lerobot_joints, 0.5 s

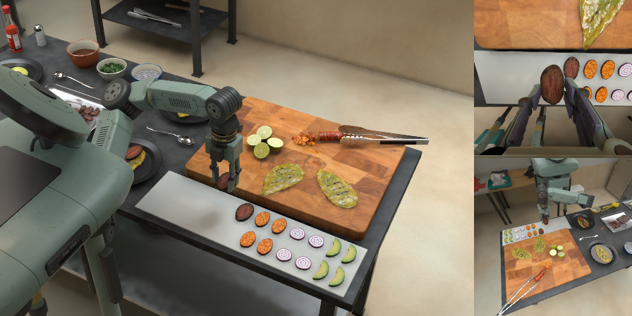R joints -25 109 59 115 58 107 -101, 510 -228 129, -1 0 -100, 1 -100 0, 40. Torso joints 534. Base. Camera -512 -810 1228, 67 36 -66, 48 -88 1
{"j1.pos": -24.6, "j2.pos": 109.4, "j3.pos": 59.4, "j4.pos": 114.5, "j5.pos": 58.0, "j6.pos": 107.1, "j7.pos": -100.7, "grip.pos": 34, "t1.pos": 534.0, "forward.pos": 0.0, "left.pos": 0.0, "turn_left.pos": 0.0}

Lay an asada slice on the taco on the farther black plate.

{"j1.pos": -36.0, "j2.pos": 109.8, "j3.pos": 64.2, "j4.pos": 105.1, "j5.pos": 62.8, "j6.pos": 107.9, "j7.pos": -78.4, "grip.pos": 34, "t1.pos": 533.8, "forward.pos": 0.0, "left.pos": 0.0, "turn_left.pos": 0.0}
